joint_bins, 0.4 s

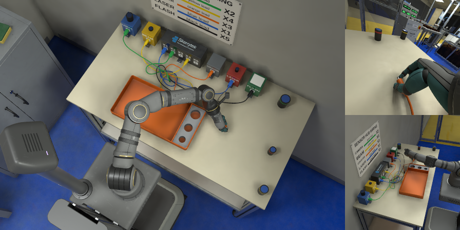R joints -23 72 -65 76 19 64 126, 506 -248 12, 24 -33 -91, -81 -59 0, 7, tips 14 26 104, 14 53 105, 6 37 56. Torso joints 531. Base. Camera -41 -344 1619, 28 20 -94, 50 -87 -3

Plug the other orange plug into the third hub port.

113 107 133 170 120 67 85 24 128 127 128 128 129 128 128 127 131 128 128 128 128
